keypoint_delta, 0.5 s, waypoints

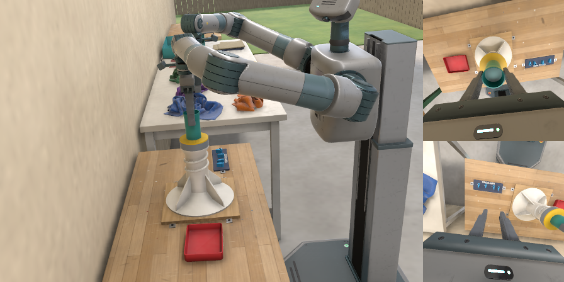R -95 506 1680, 0 100 0, 2 0 -100, 36. L -110 531 1398, 0 100 0, -2 0 100, 58. Base. Camera 869, -3 41 91, 100 8 0

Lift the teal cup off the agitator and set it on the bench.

R500500500 L497422491499501496499501505 B500500500
